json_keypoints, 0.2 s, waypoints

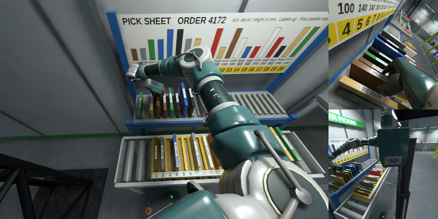R 621 -235 1032, 10 -4 -99, -41 -91 0, 14, tips 15 26 124, 15 68 125, 6 44 74, -10 40 66, -22 39 59. Base. Head -26 52. Camera 123 -36 1576, 55 -27 -79, -44 -90 0
{"arm": {"points": [608.7, -229.6, 1151.1, 627.7, -219.0, 1031.9, 613.7, -250.4, 1031.8], "thumb": [15.2, 26.3, 124.3], "index": [15.1, 67.7, 125.5], "middle": [5.9, 43.7, 74.3], "ring": [-10.2, 40.0, 66.0], "little": [-21.7, 39.0, 59.4]}, "base": [0.0, 0.0, 0.000], "head": [-0.455, 0.909]}

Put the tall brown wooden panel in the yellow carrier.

{"arm": {"points": [608.7, -229.6, 1151.0, 626.5, -221.9, 1031.7, 615.0, -247.8, 1031.7], "thumb": [15.2, 30.5, 124.3], "index": [15.1, 62.6, 125.5], "middle": [6.2, 43.1, 73.6], "ring": [-10.3, 40.0, 65.5], "little": [-21.4, 39.0, 59.5]}, "head": [-0.452, 0.907]}
